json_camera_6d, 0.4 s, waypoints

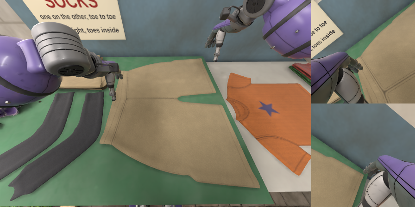R 252 -235 468, 0 58 82, 0 -82 58, 96, tips 15 -11 124, 21 104 125, 4 106 125, -12 105 122. L -154 -68 411, 0 57 82, 0 82 -57, 96, tips 15 10 123, 21 -104 125, 4 -106 125, -12 -105 122. Base. Head 0 55. Camera 1197, 0 -57 -82
{"right": {"position": [0.252, -0.235, 0.468], "rotation": [-1.000, 0.004, -0.002, -0.005, -0.817, 0.576], "gripper": 0.096, "thumb": [0.015, -0.011, 0.124], "index": [0.021, 0.104, 0.125], "middle": [0.004, 0.106, 0.125], "ring": [-0.012, 0.105, 0.122]}, "left": {"position": [-0.154, -0.068, 0.411], "rotation": [1.000, -0.001, 0.002, 0.002, 0.819, -0.574], "gripper": 0.096, "thumb": [0.015, 0.010, 0.123], "index": [0.021, -0.104, 0.125], "middle": [0.004, -0.106, 0.125], "ring": [-0.012, -0.105, 0.122]}, "base": [0.000, 0.000, 0.000], "head": [-0.001, 0.961]}

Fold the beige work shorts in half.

{"right": {"position": [0.247, -0.244, 0.499], "rotation": [-1.000, 0.004, -0.002, -0.004, -0.817, 0.576], "gripper": 0.088, "thumb": [0.015, -0.003, 0.124], "index": [0.021, 0.098, 0.125], "middle": [0.004, 0.098, 0.126], "ring": [-0.012, 0.097, 0.122]}, "left": {"position": [-0.154, -0.095, 0.442], "rotation": [1.000, -0.001, 0.001, 0.001, 0.819, -0.573], "gripper": 0.086, "thumb": [0.015, 0.003, 0.125], "index": [0.021, -0.099, 0.126], "middle": [0.004, -0.098, 0.126], "ring": [-0.012, -0.097, 0.122]}, "base": [0.000, 0.000, 0.000], "head": [-0.001, 0.961]}
